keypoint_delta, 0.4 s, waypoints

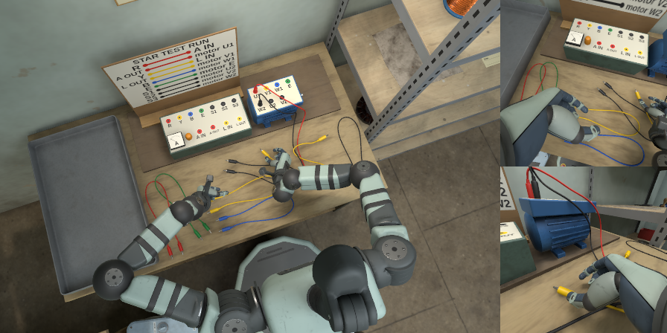R 76 1417 393, -51 70 50, 69 -1 72, 17, tips 13 18 104, 13 59 105, 6 37 62, -8 34 56. L -98 1256 225, 74 65 18, 66 -65 -38, 17, tips 12 -19 105, 13 -60 105, 6 -37 63, -9 -34 56. Base. Camera 2268, 0 97 24, 100 0 0

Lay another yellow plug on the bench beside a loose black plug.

R487518504504501503498501496t500503500i500498500m500500501r500501500 L500500500502497499496503502t500500500i500499500m500499500r500500500 B500500500
